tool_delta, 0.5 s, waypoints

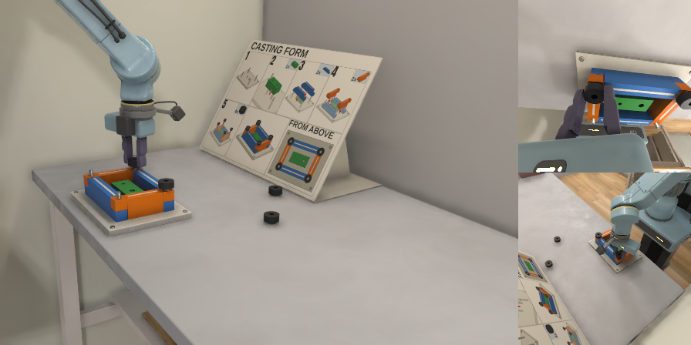R -228 319 1017, 0 100 0, 82 0 -57, 27. Camera 390, 1 31 95, 100 -4 0

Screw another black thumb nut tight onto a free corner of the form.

R501501500499501498511
